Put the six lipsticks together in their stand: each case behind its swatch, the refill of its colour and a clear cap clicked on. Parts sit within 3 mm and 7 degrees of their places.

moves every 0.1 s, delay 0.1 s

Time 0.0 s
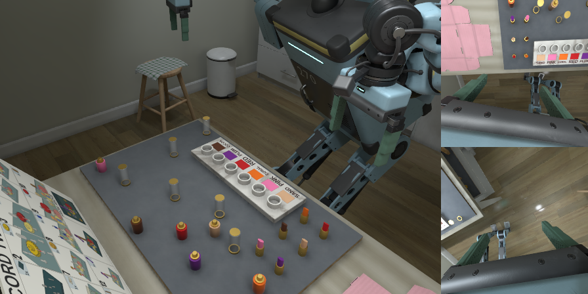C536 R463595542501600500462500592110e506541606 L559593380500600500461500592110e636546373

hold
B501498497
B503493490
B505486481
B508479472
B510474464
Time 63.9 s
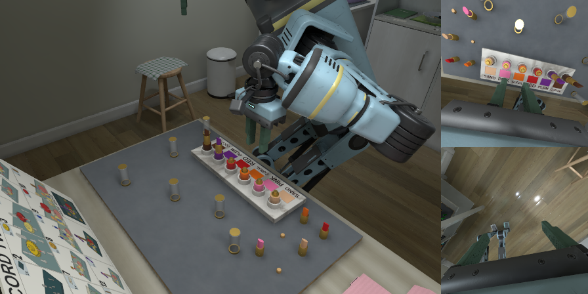C536 R462595616500600500495500600110e524542662 L520618410500600501438499578031e586594393

L535517464e546496523
L534518464e540493523
L534518464e533499521
L534518464e527503520
L535519464
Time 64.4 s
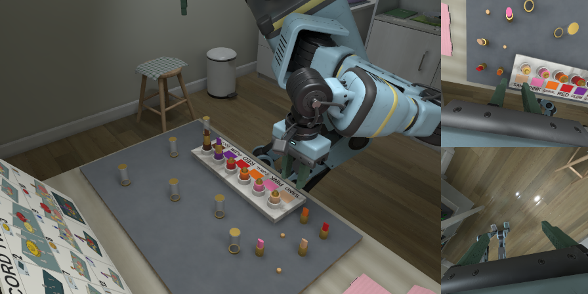C536 R462595616501600500495500600110e524541662 L539627390500600501438499578031e610593405

L534518465
L528514471
L521510478
L511505488
L503502496500500500500
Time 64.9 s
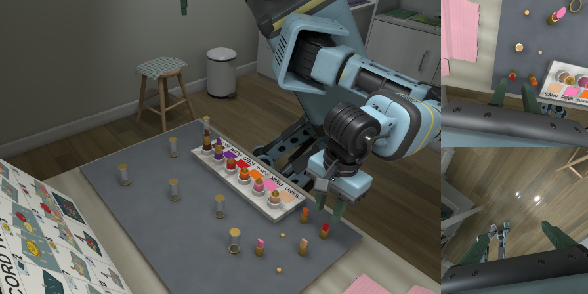C536 R462595616500600500495500600110e524542662 L553635374500600500438500578031e618596413

hold
hold
L499514500
L498529500
L499530500
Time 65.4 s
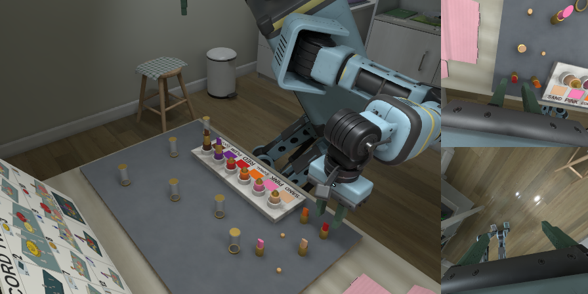C536 R462595616500600500495500600110e524541662 L553639374500600500438500578031e618596413

L500521500
L500512501
L500507500
L500503500
hold
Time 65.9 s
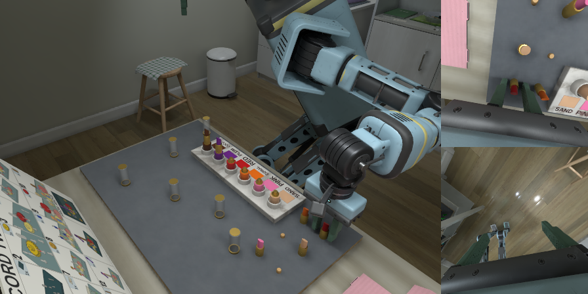C536 R462595616500600500495500600110e524541662 L553647374500600500438500578031e619599414

L500500500500500500469
hold
hold
hold
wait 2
L499487501
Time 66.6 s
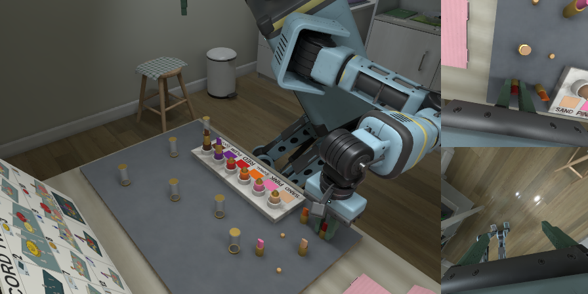C536 R462595616500600500495500600110e524541662 L553647374500600500438500578016e619599414

L498473502
L490466511
L480466522
L471472530
L466480534e482492483
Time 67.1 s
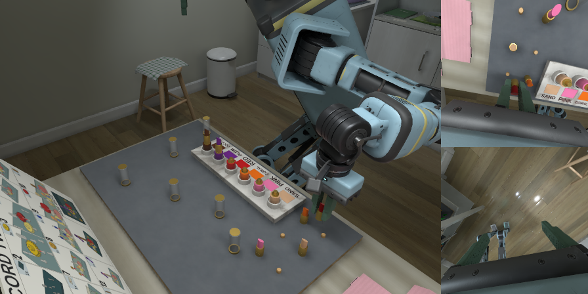C536 R462595616500600500495500600110e524541662 L549635379500600500438500578016e617596411

L464488536e480492482
L463492537
L463495538
L463496538500500500500
L463498538
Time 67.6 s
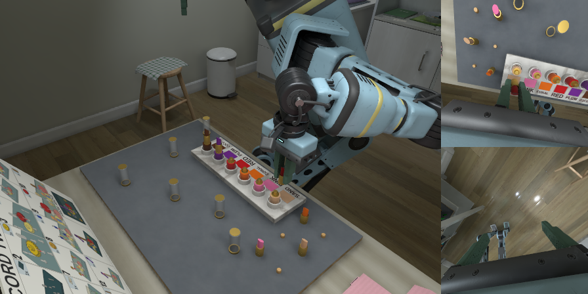C536 R462595616500600500495500600110e524542662 L530628399500600500438500578016e604593401

L462500538
L462503537
L464504536
L470505531
L478505523
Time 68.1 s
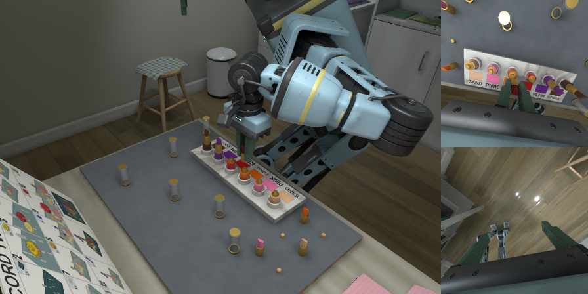C536 R462595616500600500495500600110e524542662 L511629419501600501438500578016e581589391

L489503512
L496501504
hold
hold
L500503499
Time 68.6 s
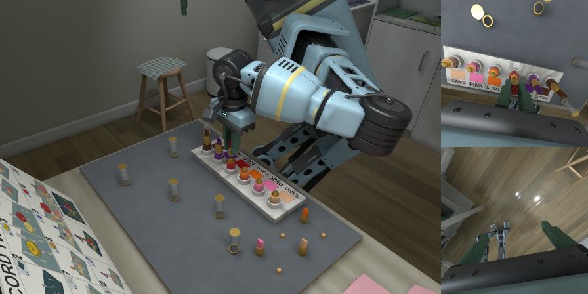C536 R462595616500600500495500600110e524542662 L505630426500600501438499578016e572588389

L501506499
L501509499499500500500
L500511500
L500511500
L500510500
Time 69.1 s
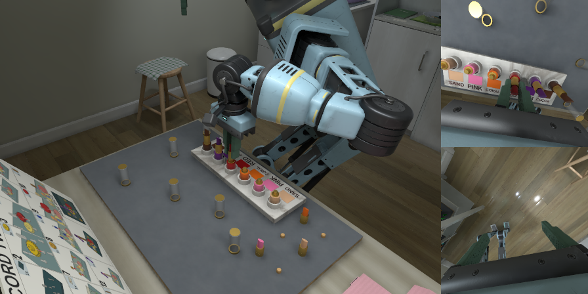C536 R462595616500600500495500600110e524542662 L505634426500600500438500578016e572588390

L500510500
L500514500
hold
L500512500
L500503500
